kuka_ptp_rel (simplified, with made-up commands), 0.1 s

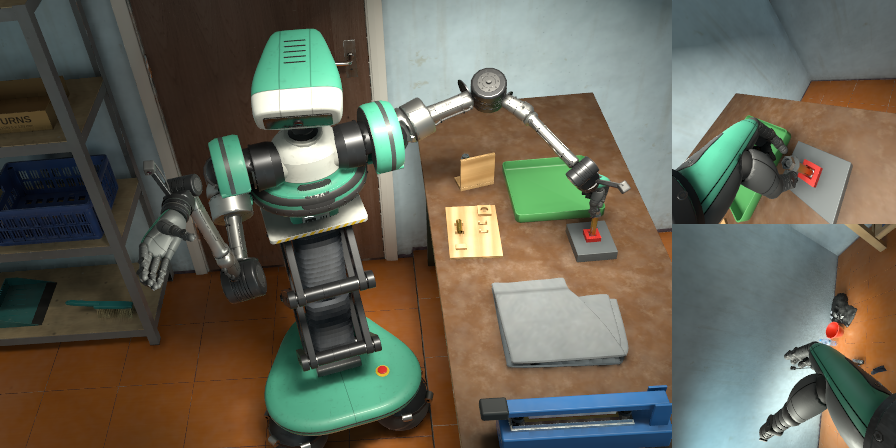R joints 63 1 16 126 -11 -96 101, 515 -365 565, 96 23 17, 28 -88 -39, 96, tips 15 -12 123, 21 106 124, 4 106 125, -13 107 122, -28 104 102. L joints 27 107 -46 83 74 -84 119, 264 735 137, 2 3 -100, 64 -77 -1, 17, tips 15 -24 125, 15 -70 126, 6 -43 74, -10 -40 66, -21 -39 60. Torso joints 271. Base. Camera 1652 -223 1574, -74 13 -67, 25 96 -10

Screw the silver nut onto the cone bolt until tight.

R: PTP_REL {A1 0.01, A2 0.03, A3 0.10, A4 0.06, A5 0.08, A6 -0.05, A7 -0.05}
L: PTP_REL {A1 0.40, A2 -3.01, A3 2.99, A4 -3.22, A5 -1.70, A6 -4.28, A7 2.32}
L: GRIP(16.6)
